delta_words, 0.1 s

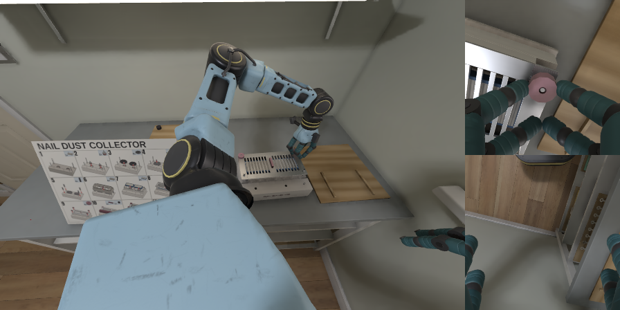R 347 303 8, 0 100 0, -30 0 95, 112, tips 19 -66 131, 19 66 131, -19 66 131, -19 -66 131. L 273 476 425, 3 100 -8, 91 0 41, 21, tips 18 18 131, 19 -18 131, -19 -8 127, -19 8 127. Base. Head 72 49. Camera 577, 0 75 66, 100 0 0

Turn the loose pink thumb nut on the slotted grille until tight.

R right 0 L left 2 cw 6 open 4t500503500i500497500m500497500r500503500 B500500500
